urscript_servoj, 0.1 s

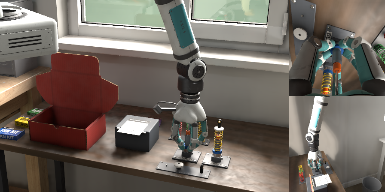R joints 10 74 84 0 22 -7, 590 -88 45, 0 0 -100, 100 -4 0, 25, tips 0 -20 146, 19 -6 146, 12 16 147, -12 17 146, -20 -6 147. Torso joints 888. Base. Camera -226 -966 661, 55 75 -36, 81 -59 1
servoj([0.1660, 1.2837, 1.4748, -0.0033, 0.3853, -0.1252])
rq_move(215)
set_thumb([0.000, -0.020, 0.146])
set_index([0.019, -0.006, 0.146])
set_middle([0.012, 0.016, 0.147])
set_ring([-0.012, 0.017, 0.146])
set_little([-0.020, -0.006, 0.147])
set_torso([0.888])
set_base([0.000, 0.000, 0.0000])

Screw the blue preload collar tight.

servoj([0.1670, 1.2844, 1.4723, 0.0006, 0.3886, 0.3238])
rq_move(239)
set_thumb([0.000, -0.010, 0.142])
set_index([0.008, -0.002, 0.140])
set_middle([0.004, 0.006, 0.140])
set_ring([-0.005, 0.007, 0.140])
set_little([-0.006, -0.003, 0.139])
set_base([0.000, 0.000, -0.0001])
